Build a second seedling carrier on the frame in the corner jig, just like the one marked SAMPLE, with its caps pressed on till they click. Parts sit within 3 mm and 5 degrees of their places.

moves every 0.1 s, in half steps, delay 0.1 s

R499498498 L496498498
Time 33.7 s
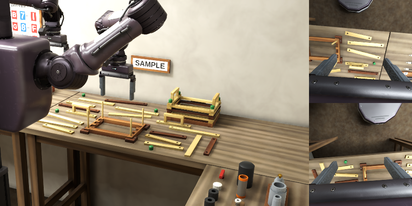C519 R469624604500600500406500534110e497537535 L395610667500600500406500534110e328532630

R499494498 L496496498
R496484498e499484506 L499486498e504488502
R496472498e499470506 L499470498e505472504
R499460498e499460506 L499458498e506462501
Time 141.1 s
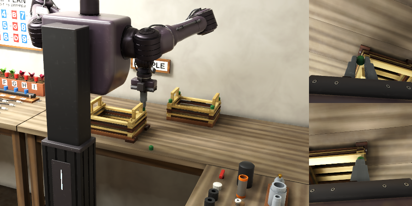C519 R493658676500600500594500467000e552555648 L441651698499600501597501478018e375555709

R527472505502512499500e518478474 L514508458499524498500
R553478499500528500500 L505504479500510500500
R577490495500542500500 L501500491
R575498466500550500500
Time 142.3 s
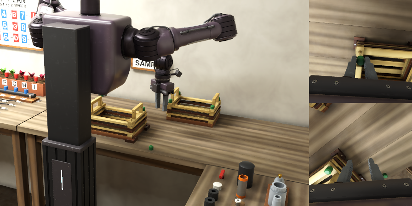C519 R513656663500600500565500424037e567557623 L443652693499600500594501467018e379555710

hold
L497500499
R497500499 L496500500
R497500499 L497500497
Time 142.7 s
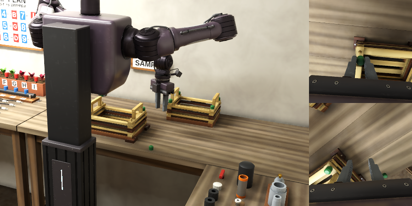C519 R513656663500600500565500424037e567557623 L443653693499600500594501467018e378555710

hold
hold
hold
L497516499
L497532499
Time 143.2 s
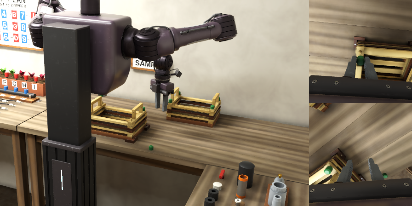C519 R513656663500600500565500424037e567557623 L443653693499600500594501467018e378555710

L497528499
L499518498
L499514498
L499514498
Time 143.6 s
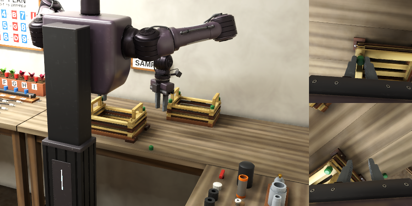C519 R513656663500600500565500424037e567557623 L443659693499600500594501467018e380559711

L499514498
L497516499500500500510
L497518499
hold
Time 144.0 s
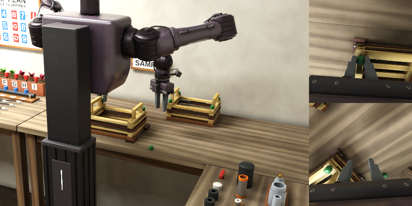C519 R513656662500600500565500424037e567557623 L443660693499600501594501467018e380559711

L498514501
hold
hold
L498494494
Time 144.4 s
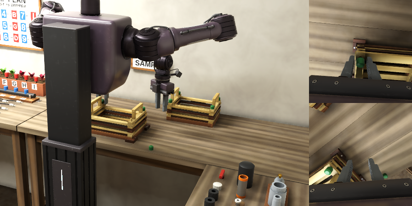C519 R513656663500600500565500424037e567557623 L443662693499600500594501467028e381560711

L499480496
L500470500500500500472
L500476500
L497488499
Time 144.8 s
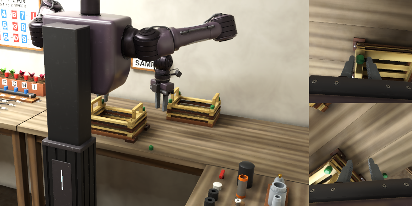C519 R513656663500600500565500424037e567557623 L443658693499600500594501467028e380558711

hold
L499502498
L499506498
L497512499
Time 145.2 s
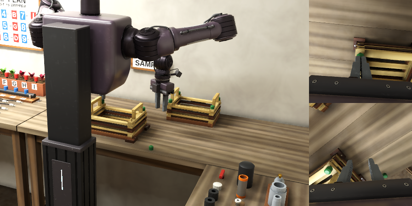C519 R513656663500600500565500424037e567557623 L443657693499600500594501467000e379558711

L497520499
L497530499
L497538497
L495542498e506518504
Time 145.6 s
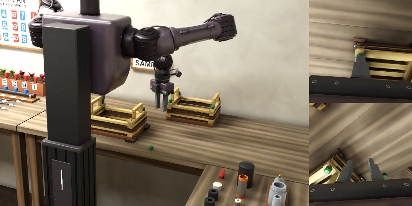C519 R513656662500600500565500424037e567557623 L443657693499600501594501467000e380558711

Re498494501 L494544496e510518505
L495538493
R500500500 L500500500500500500510
R499498496 L500500500502500499505
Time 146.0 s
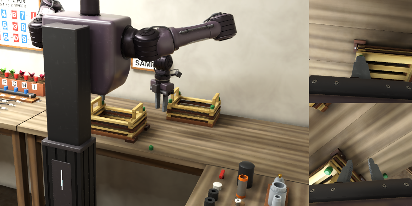C519 R513657663500600500565500424037e567557624 L443659694499600501594502467000e380558711

hold
hold
hold
hold
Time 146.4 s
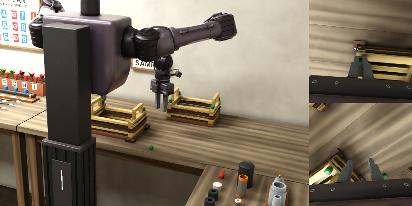C519 R513656663500600500565500424037e567557623 L444659695499600502594501467000e380558711

L497486497
L497474497
L497480499
hold
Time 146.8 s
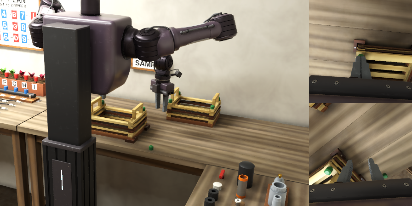C519 R513656663500600500565500424037e567556623 L443655694499600502594501467000e379556710

hold
hold
hold
L499498498
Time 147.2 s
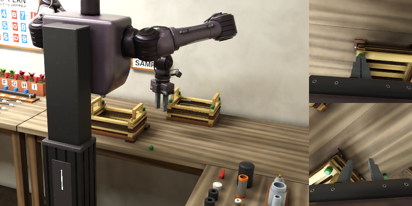C519 R513656663500600500565500424037e567556623 L443655695499600502594502467000e379556710

R497490499e499494503 L499490498e502490499
R497476499e501480502 L497474499e500476500
R499460498e501464502 L497460499e500464500
R499450496e500456500 L499452498e500456500
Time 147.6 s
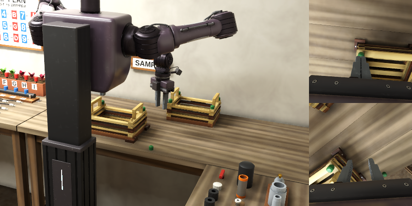C519 R513651663500600500565500424037e567552623 L443650695499600502594501467000e379551710

R499450496e500456500 L499450498e500456500
R497456499e499458503 L497454499e500458500
R498460501e500460504 L497460499e500460500
R499460498e499460503 L497462499e503462501
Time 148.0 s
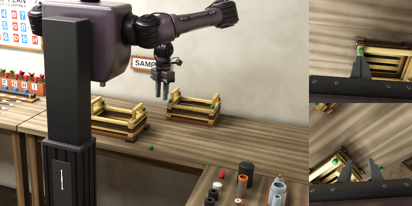C519 R513641663500600500565500424037e567542623 L443640695499600502594501467000e379541710

R499460498e499460503 L499460498e503462501
R497466499e498462505 L499466498e503464501
R497480499e498474507 L499480498e505476502
hold
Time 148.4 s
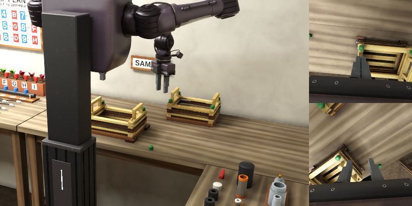C519 R513634663500600500565500424037e567534623 L443633695499600502594502467000e379534710

L497500499
hold
hold
hold
R496516482 L485498501500490500537
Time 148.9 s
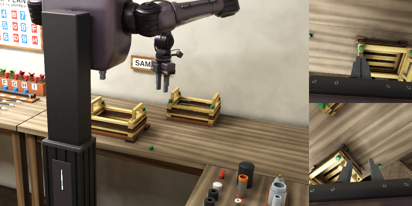C519 R513634663500600500565500424037e567534623 L443633695499600502594502467000e379534710

R491540465 L469498509500478500500
R483568438e512556491 L443498519500462500500
R478590412 L419502528499446498500
R474600396 L404522536499432498500
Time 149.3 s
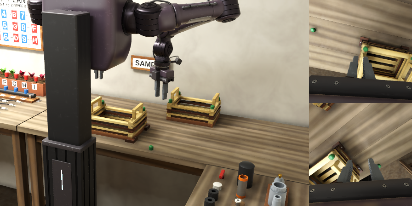C519 R511646653500600500565500424037e569545622 L434633698499600502599501489026e365535707

R474600390 L394544537500424500500
R475600392 L393572540500422500500e415540455
R477594404 L396594541499422498500e422552450
R487572430e498550473 L398602540500420500500e435558452
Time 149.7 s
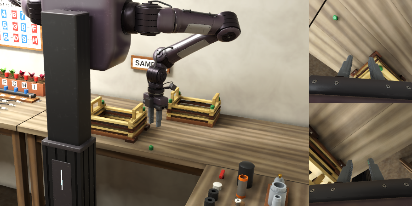C519 R506666632500600500565500424037e569557618 L414643706499600500592500539037e349542699

R493546458e501536468 L397602538500422500500e455544459
R497522480 L403600536502430499500e468536467
R498506494 L414594532502440499500e483538478
L436572524502456499500
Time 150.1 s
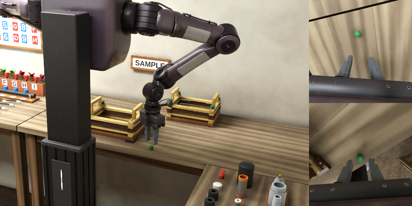C519 R503678621500600500565500424037e569566613 L389669716500600500549500587037e336555688

L464546513502474499500
L487520505503488501500
hold
L504496499
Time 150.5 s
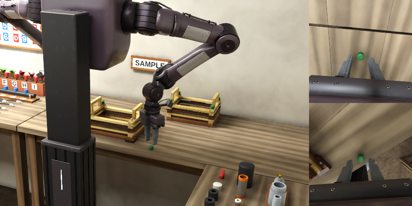C519 R503678621500600500565500424037e569566614 L382678719500600501533500595037e336557688

hold
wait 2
L502498499
R502500499
L502498499
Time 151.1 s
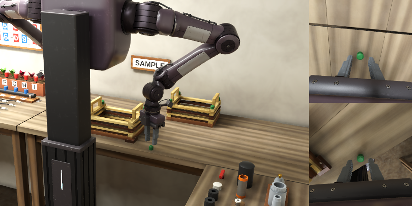C519 R503678621500600500565500424037e569566614 L382678719500600501533499594037e337557688

hold
R499500498
hold
R501510497e500508494
R501526497e500520487
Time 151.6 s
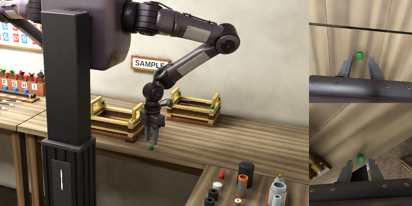C519 R503678622500600500565500424037e569566613 L382678719500600501533499594037e337557688

R501532497e496524489
R501528497502498499500e497520491
R499516498503498501463
hold
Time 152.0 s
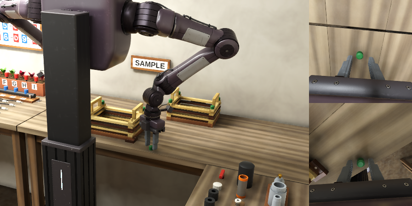C519 R504685621500600500565500424037e568571611 L382678719500600501533499594037e337557688

R501500497500500500500
hold
hold
hold
